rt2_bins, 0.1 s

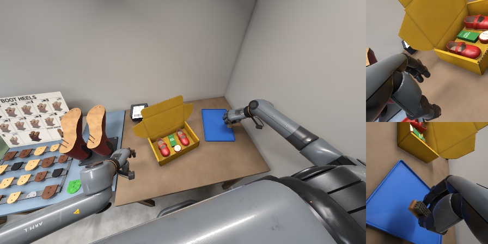R 498 -454 96, 27 -14 -95, 45 89 0, 15, tips 16 31 123, 25 63 124, 6 61 124, -14 58 121. L 391 155 138, 0 1 -100, -98 21 0, 62, tips 17 -8 123, 27 -86 124, 6 -86 125, -16 -87 121. Base. Head -17 52. Camera 123 -23 713, 59 -18 -78, -30 -95 0

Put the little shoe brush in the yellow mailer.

0 124 148 131 128 128 140 255 128 128 128 128 128 128 128 128 128 128 128 128 128 128 128 128 128 128 91 128 128 128 128 128 128 128 128 128 128 128 128 128 128 128 128 128
